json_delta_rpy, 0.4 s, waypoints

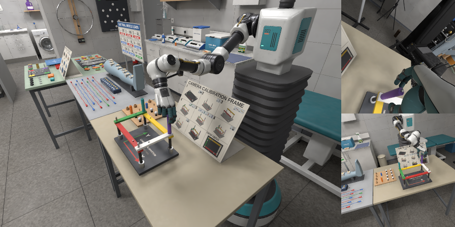R 632 -83 1023, 2 -4 -100, 26 96 -4, 41, tips 15 18 124, 24 75 125, 6 75 125, -10 40 66, -21 39 60. Base. Camera 1019 501 1466, -48 -71 -52, -81 58 -4

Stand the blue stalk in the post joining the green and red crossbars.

{"arm": {"position": {"x": -0.8, "y": -3.5, "z": 31.3}, "rotation": {"roll": 0.0, "pitch": 0.1, "yaw": -0.8}, "thumb": {"thumb_x": -0.2, "thumb_y": 0.2, "thumb_z": 0.0}, "index": {"index_x": 0.2, "index_y": -0.3, "index_z": -0.4}, "middle": {"middle_x": -0.4, "middle_y": -0.3, "middle_z": 0.2}, "ring": {"ring_x": 0.0, "ring_y": 0.0, "ring_z": 0.1}}, "base": {"forward": 0.0, "left": -0.1, "turn_left": 0.0}}
